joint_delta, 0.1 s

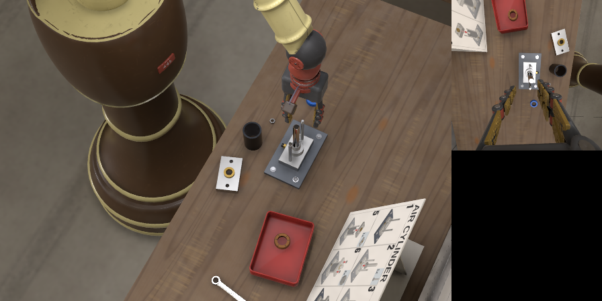R joints -7 34 11 103 -1 32 -99, 602 67 199, 1 -1 -100, -96 -29 0, 52. Torso joints 411. Camera 1104 -602 1767, -34 28 -90, 75 66 -8

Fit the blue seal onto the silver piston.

R442497518517505473569500
